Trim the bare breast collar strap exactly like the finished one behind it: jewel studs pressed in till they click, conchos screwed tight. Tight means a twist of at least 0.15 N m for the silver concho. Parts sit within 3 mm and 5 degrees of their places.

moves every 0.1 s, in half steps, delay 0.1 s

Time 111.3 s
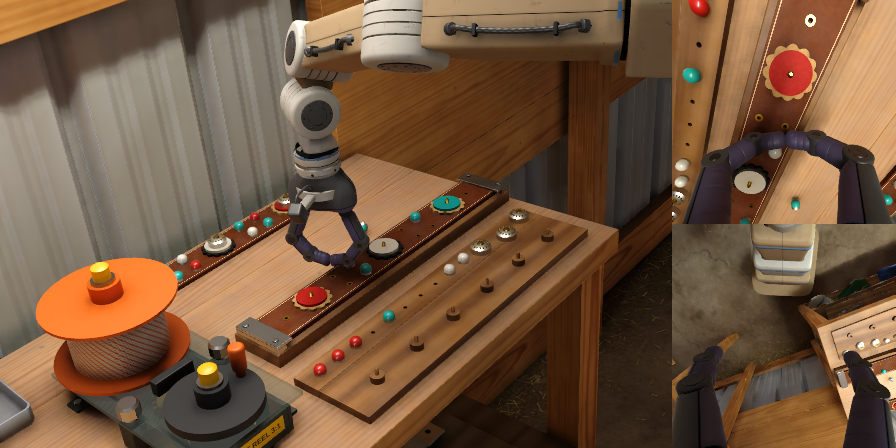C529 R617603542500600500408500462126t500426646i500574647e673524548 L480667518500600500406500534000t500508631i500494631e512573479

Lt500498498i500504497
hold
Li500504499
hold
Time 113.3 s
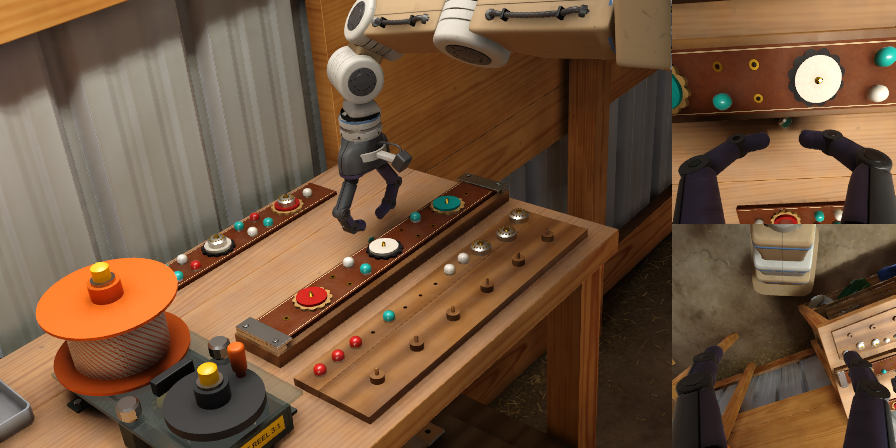C529 R617603542500600500408500462126t500426646i500574647e673523548 L495670548500600499432499427027t500523630i500479630e535585511

hold
hold
hold
hold
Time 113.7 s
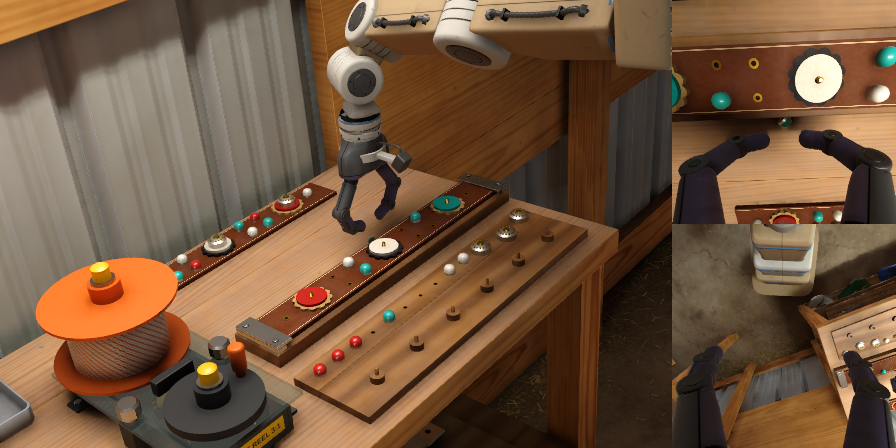C529 R617603542500600500408500462126t500426646i500574647e673523548 L495670548500600499432499427027t500523630i500479630e534585511

L507494493
hold
L507494493
hold
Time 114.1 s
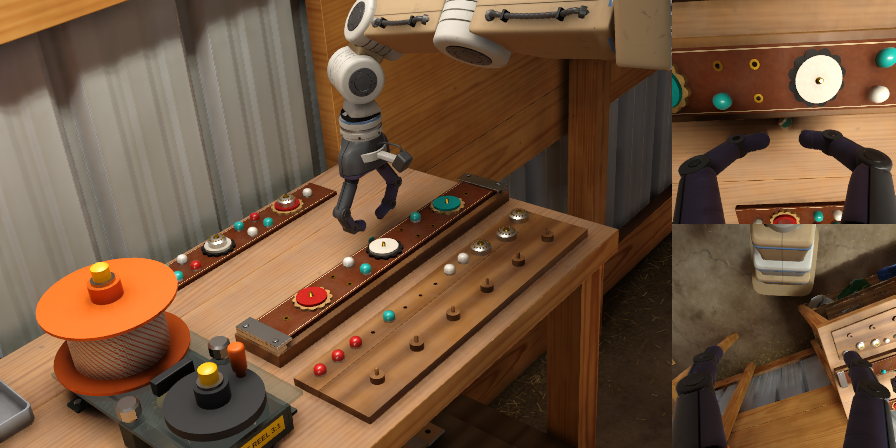C529 R617603542500600500408500462126t500426646i500574647e673523548 L495670547500600499432499427027t500523630i500479630e534584511

hold
L506510495
L506526495
L506534495
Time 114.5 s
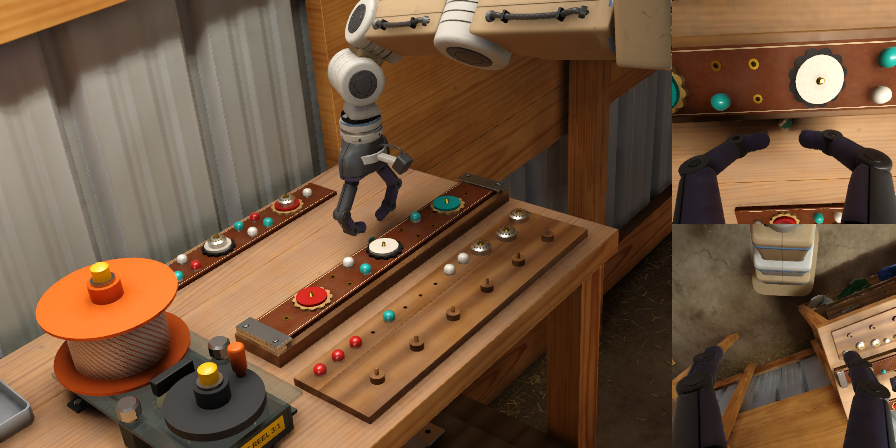C529 R617603542500600500408500462126t500426646i500574647e673523548 L495673547500600499432499427027t500523630i500479630e535586510

L507528496
L507520496
L506516495
L504510496
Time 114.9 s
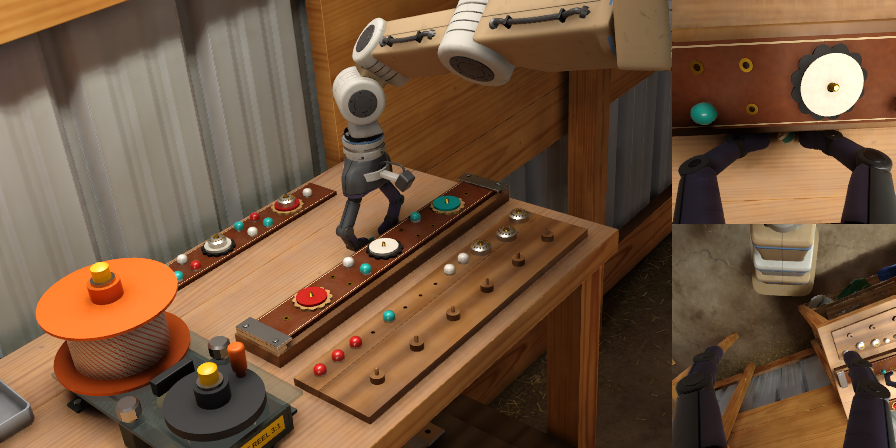C529 R617603542500600500408500462126t500426646i500574647e673523548 L495678547500600499432499427027t500523630i500479630e536590510

L504504496
L506500495
hold
hold
